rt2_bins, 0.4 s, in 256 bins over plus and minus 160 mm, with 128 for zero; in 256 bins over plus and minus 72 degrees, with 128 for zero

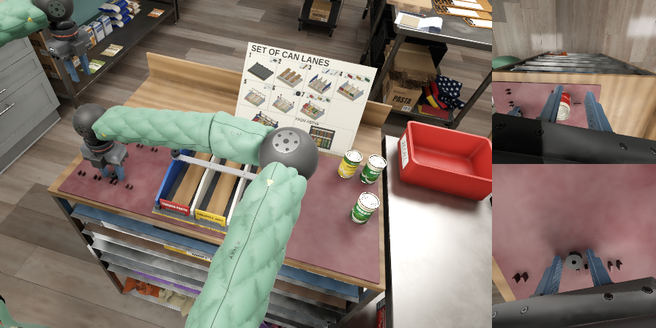R 529 300 22, 0 0 -100, 30 -95 0, 40. L 690 532 195, 0 0 -100, 100 4 0, 36. Camera 190 -282 756, 60 27 -75, 48 -87 7

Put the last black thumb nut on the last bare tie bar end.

0 128 127 128 128 128 128 255 128 128 128 128 128 128 171
